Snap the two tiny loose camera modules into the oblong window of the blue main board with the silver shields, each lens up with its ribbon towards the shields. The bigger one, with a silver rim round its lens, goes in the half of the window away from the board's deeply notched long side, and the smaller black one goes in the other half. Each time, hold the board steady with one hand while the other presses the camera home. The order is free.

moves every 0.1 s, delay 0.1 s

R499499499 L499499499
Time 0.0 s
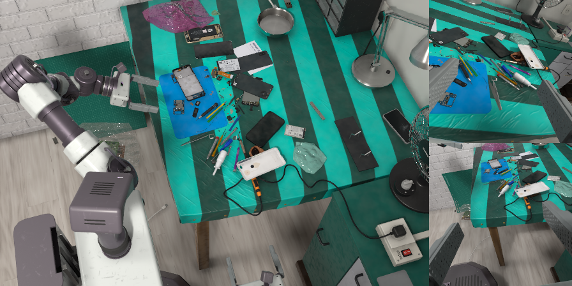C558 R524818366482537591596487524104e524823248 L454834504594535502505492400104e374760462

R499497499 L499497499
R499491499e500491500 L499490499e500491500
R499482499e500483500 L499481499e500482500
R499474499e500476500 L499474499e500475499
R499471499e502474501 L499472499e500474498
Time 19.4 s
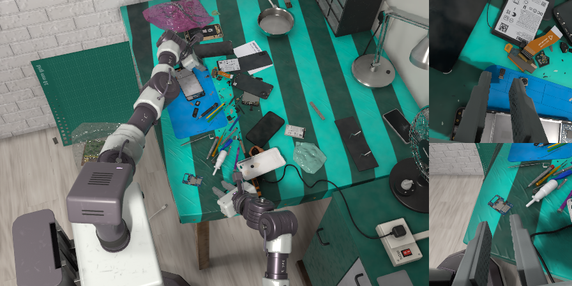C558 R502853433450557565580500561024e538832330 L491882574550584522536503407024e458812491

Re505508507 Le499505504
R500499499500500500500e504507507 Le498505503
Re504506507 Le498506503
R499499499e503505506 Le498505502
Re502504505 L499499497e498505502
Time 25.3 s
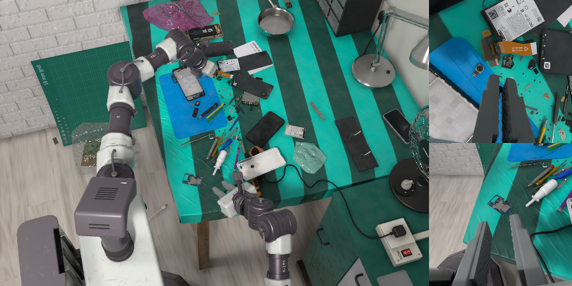C558 R502854433450557565580500561024e542839333 L499878560532589532583490445006e431807497

L500500471495479500500
L501500470495479501500
L500500469496479501500
L499499468496479501500
L497500467496479501500
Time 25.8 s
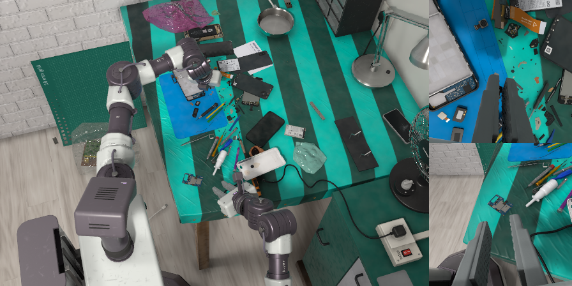C558 R502854433450557565580500561024e542839333 L498878547519591535597488478006e430807497

L497500468497481501500
Re500499501 L498500470497483502500e515494501
Re500499500 L499500471497484502500e516485500
Re500499501 L498499470498483502500e518476500
L496499467498483502500e519472498
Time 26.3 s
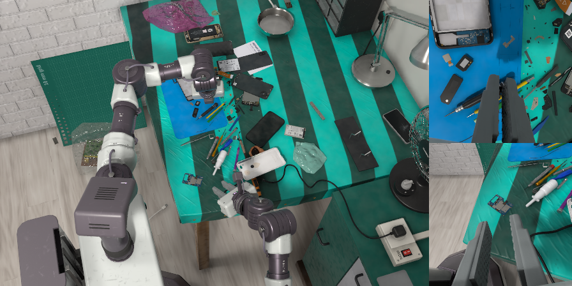C558 R502854433450557565580500561024e542838333 L497879532506593535599490509006e435805497

L495499464498481502500e522471497
L494499461498479502500e525472496
L493499458498479503500e529471494
L492500456498479503500e530475493
L492499455499479504500e533477491
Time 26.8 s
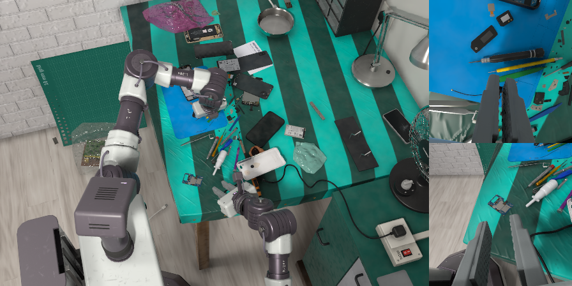C558 R502854433450557565579500561024e542838333 L494879515492594533591494540006e444791495

L492499453499478504500e534480490
L492499451500478505500e537482488
L491499450500479505500e536486487
L491499449500479505500e537489486
L491500447500479505500e537485483
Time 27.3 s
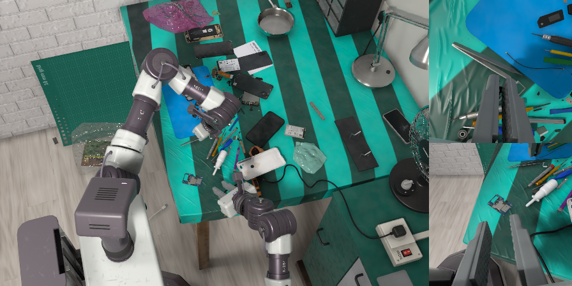C558 R502854433450557565580500561024e542838333 L488879493474592529572498570006e459781490

L490500445501479506500e540489481
L489500444501479507500e538496482
L489503445501480507500
L490507447502480507500
L491512455502480508500
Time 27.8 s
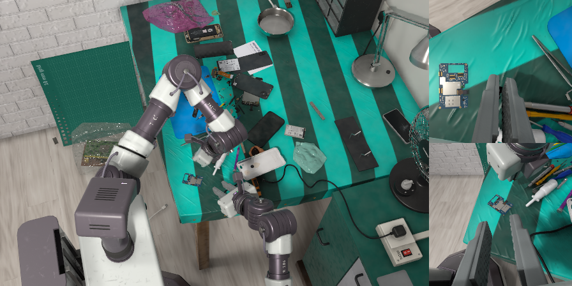C558 R502854433450557565580500561024e542838333 L482879468457588521544500590006e476777481

L493513465502481508500
L496510479501487506500
hold
L499500496
hold
